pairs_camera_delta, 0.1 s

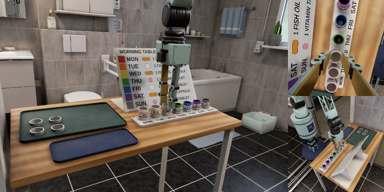R 99 23 894, -6 95 30, 51 29 -81, 41. Camera 356, 6 -95 -30

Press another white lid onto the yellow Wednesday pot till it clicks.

position x=-1 y=+13 z=+4 rotation rx=+0.0 ry=+0.1 rz=+0.1 grip=-9
